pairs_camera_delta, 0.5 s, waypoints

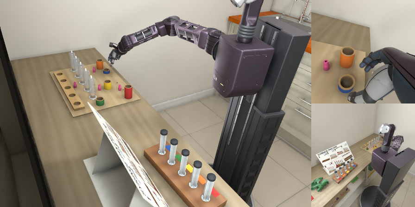R -269 -250 1551, -46 78 41, -24 -56 79, 52, tips 13 7 104, 20 71 105, 5 72 105, -8 34 55, -18 33 50. Base. Camera 765, 6 -82 -56

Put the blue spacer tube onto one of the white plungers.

position x=-7 y=-6 z=+11 rotation rx=-0.8 ry=+2.1 rz=+2.2 thumb thumb_x=+0 thumb_y=+0 thumb_z=+0 index index_x=+0 index_y=+0 index_z=+0 middle middle_x=+0 middle_y=+0 middle_z=+0 ring ring_x=+0 ring_y=+0 ring_z=+0 little little_x=+0 little_y=+0 little_z=-1 | base forward=+0 left=+0 turn_left=+0.0
